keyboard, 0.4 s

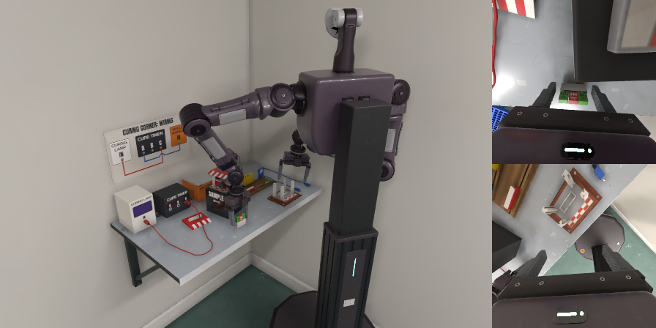R 205 677 1381, -14 99 -1, 99 14 3, 110. L -39 800 1231, 5 100 -5, 69 0 73, 70. Base. Camera 828, -1 40 92, 100 1 0

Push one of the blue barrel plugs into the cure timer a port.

L> d2 r15 s2
